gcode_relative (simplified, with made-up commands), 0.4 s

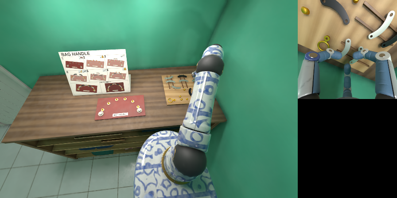R 591 -299 51, 0 1 -100, 100 0 0, 30, tips 0 -23 133, 20 11 132, -20 12 132. Base. Head -6 56. Camera 11 144 711, 56 -6 -82, -10 -99 0

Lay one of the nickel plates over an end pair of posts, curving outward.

G91 G1 X0.3 Y0.2 Z-3.5 A0.0 B0.0 C0.0 S30.0
